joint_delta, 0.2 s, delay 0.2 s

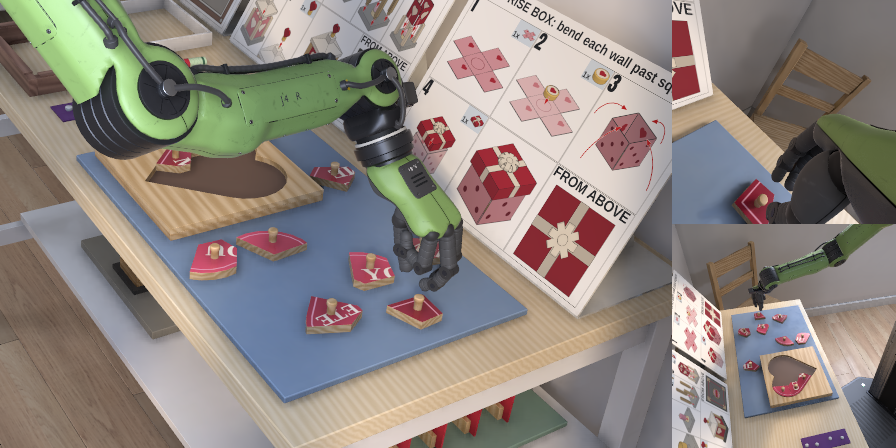R joints 8 36 73 -83 92, 416 -536 76, 2 2 -100, -13 -99 -2, 20, tips 15 29 124, 24 64 126, 6 64 125, -10 40 66. Torso joints 831. Base. Camera -519 -1012 795, 71 45 -54, 58 -81 9

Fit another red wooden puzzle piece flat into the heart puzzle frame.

R563473369531547494t500503500i499497499m500498500r500500500
